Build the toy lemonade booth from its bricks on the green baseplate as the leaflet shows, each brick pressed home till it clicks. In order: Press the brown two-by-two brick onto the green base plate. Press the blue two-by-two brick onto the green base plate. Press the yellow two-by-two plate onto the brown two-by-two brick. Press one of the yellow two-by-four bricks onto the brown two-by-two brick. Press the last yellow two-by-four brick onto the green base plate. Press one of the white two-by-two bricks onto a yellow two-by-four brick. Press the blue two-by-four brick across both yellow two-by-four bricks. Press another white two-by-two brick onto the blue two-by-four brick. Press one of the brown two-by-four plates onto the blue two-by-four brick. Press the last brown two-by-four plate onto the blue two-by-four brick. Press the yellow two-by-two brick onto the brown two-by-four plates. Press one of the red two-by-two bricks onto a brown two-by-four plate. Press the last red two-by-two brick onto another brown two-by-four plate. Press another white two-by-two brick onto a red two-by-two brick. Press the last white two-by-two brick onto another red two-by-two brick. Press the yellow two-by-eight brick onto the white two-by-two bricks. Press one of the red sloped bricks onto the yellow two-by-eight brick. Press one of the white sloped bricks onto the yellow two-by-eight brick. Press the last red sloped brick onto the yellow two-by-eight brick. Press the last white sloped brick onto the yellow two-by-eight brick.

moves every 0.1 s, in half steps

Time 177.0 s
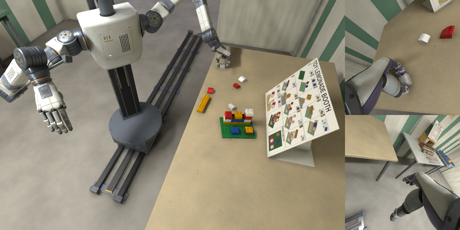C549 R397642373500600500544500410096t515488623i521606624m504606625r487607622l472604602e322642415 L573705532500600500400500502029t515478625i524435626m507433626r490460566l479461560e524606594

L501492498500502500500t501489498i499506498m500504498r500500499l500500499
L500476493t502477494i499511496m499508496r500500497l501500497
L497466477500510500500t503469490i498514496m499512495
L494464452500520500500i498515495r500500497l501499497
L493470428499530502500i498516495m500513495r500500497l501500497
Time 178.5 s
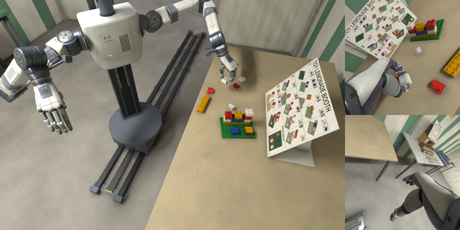C549 R397642373500600500544500410096t515488623i521606624m504606625r487607622l472604602e322642415 L567690476499600500430500571026t515475624i524435626m507434625r490459556l478459552e541625577

L490484398498540499500
L489484399498540499500
L489484399500540500500
L491484400500540500500e519572408
L489484399498540499500e514558401
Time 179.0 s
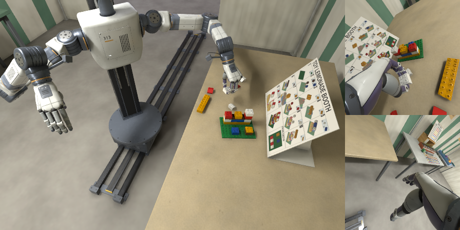C549 R397642373500600500544500410096t515488623i521606624m504606625r487607622l472604602e322642415 L565686451499600500459500591026t515475624i524435626m507434625r490457556l478458551e548647558

L489484399498538499500e509546398
L489486399500538500500
L490486398500540500500
L489488399500540500500
L489492407498536499500
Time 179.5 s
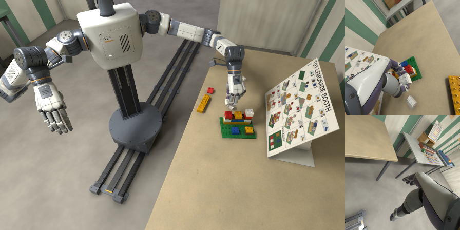C549 R397642373500600500544500410096t515488623i521606624m504606625r487607622l472604602e322642415 L562683426498600500491500600026t515475624i524435626m507434625r490457556l478458551e548656530

L491496422498530499500t504471490
L494506445498522499500
L498514473
L501516491
L500508500500500500500
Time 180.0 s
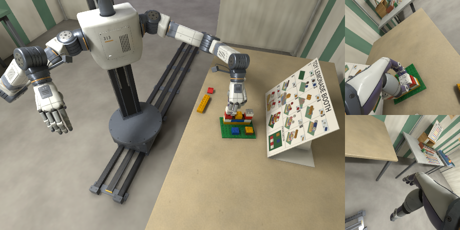C549 R397642373500600500544500410096t515488623i521606624m504606625r487607622l472604602e322642415 L561685416499600500504500600026t516475624i524435626m507434625r490457556l478458551e545658516

L500502500
hold
hold
L499504497500496500500
L499508497500492500500
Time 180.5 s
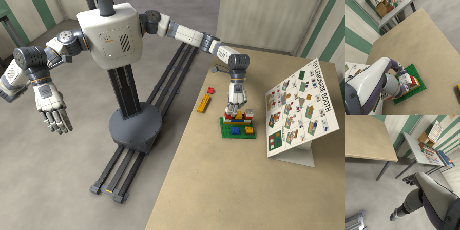C549 R397642373500600500544500410096t515488623i521606624m504606625r487607622l472604602e322642415 L561685416499600500502500600026t516475624i524435626m507434625r490457556l478458551e545658516

L499510497
L501508498
L500506500
L500508500
L500510500
